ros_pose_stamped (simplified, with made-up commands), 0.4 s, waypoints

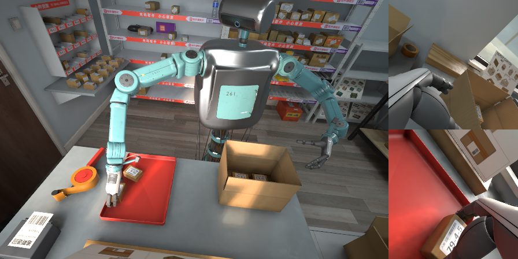R 406 -597 32, -20 -11 -97, 96 -20 -18, 95, tips 15 -8 124, 21 101 125, 4 101 126. L 413 238 228, -14 -96 -26, -96 6 27, 96, tips 15 12 123, 21 -106 124, 4 -106 126. Base. Camera 864 -359 797, -74 15 -66, 14 99 6
right_pose: {position: {x: 0.4058, y: -0.5965, z: 0.0319}, orientation: {x: -0.766, y: -0.633, z: 0.111, w: 0.023}}
right_gripper: {position: 0.0946}
right_thumb: {thumb_x: 0.0153, thumb_y: -0.0083, thumb_z: 0.1242}
right_index: {index_x: 0.0214, index_y: 0.1012, index_z: 0.1255}
right_middle: {middle_x: 0.0040, middle_y: 0.1014, middle_z: 0.1256}
left_pose: {position: {x: 0.4125, y: 0.2383, z: 0.2283}, orientation: {x: 0.599, y: -0.519, z: 0.330, w: 0.513}}
left_gripper: {position: 0.0960}
left_thumb: {thumb_x: 0.0150, thumb_y: 0.0118, thumb_z: 0.1232}
left_index: {index_x: 0.0212, index_y: -0.1057, index_z: 0.1242}
left_middle: {middle_x: 0.0042, middle_y: -0.1061, middle_z: 0.1255}
base: {forward: 0.0000, left: 0.0000, turn_left: 0.000}

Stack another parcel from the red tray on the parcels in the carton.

right_pose: {position: {x: 0.4060, y: -0.5966, z: 0.0321}, orientation: {x: -0.766, y: -0.633, z: 0.111, w: 0.022}}
right_gripper: {position: 0.0622}
right_thumb: {thumb_x: 0.0155, thumb_y: 0.0052, thumb_z: 0.1249}
right_index: {index_x: 0.0213, index_y: 0.0891, index_z: 0.1261}
right_middle: {middle_x: 0.0040, middle_y: 0.0905, middle_z: 0.1256}
left_pose: {position: {x: 0.4126, y: 0.2382, z: 0.2282}, orientation: {x: 0.599, y: -0.519, z: 0.330, w: 0.513}}
left_thumb: {thumb_x: 0.0151, thumb_y: 0.0118, thumb_z: 0.1233}
left_index: {index_x: 0.0211, index_y: -0.1053, index_z: 0.1244}
left_middle: {middle_x: 0.0042, middle_y: -0.1063, middle_z: 0.1255}
base: {forward: 0.0000, left: 0.0001, turn_left: 0.000}
